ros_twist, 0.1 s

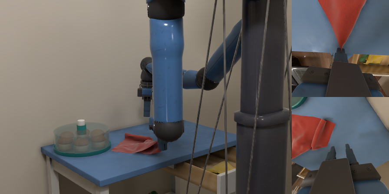R 618 -67 927, 3 5 -100, 82 -57 -1, 34. L 322 61 867, 0 0 -100, -8 -100 0, 2. Base. Camera -984 1012 1401, 81 -55 -20, -56 -83 -3

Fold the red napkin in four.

right_twist: {linear: {x: -0.014, y: 0.028, z: -0.018}, angular: {x: -0.03, y: -0.01, z: 0.51}}
right_gripper: {position: 0.034}
left_twist: {linear: {x: -0.026, y: -0.016, z: -0.006}, angular: {x: 0.00, y: 0.00, z: 0.12}}
left_gripper: {position: 0.005}
cmd_vel: {linear: {x: 0.000, y: 0.000}, angular: {z: 0.00}}
